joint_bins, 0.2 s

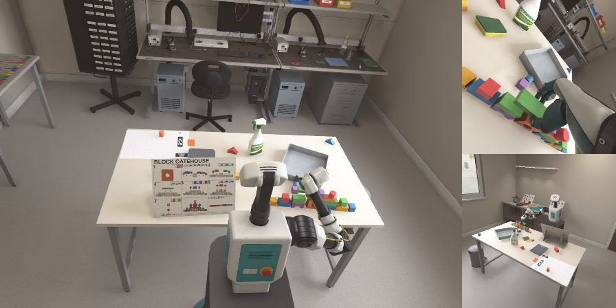R joints 23 48 132 35 -103 25, 461 -375 133, -1 -18 -98, 100 -6 0, 34, tips 14 22 124, 23 73 125, 6 68 126, -10 42 59, -21 40 54. Torso joints 226. Base. Camera -618 226 1256, 76 -12 -63, -7 -99 10

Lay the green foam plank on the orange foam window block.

116 123 125 118 139 125 49 128 128 128 128 128 128 128 128 128 128 128 128 128 128 128 128 128 128 128
